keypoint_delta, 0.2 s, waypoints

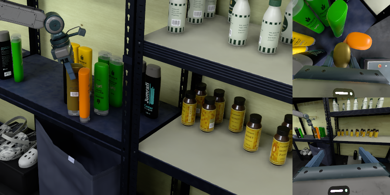R -134 737 749, 41 7 91, 91 -5 -40, 110. L -240 767 1682, 32 95 2, 7 0 -100, 40. Camera 945, 2 45 89, 100 -5 0

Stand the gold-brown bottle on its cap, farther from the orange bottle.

R500500500500500499500500499 L500482499500499508501499495
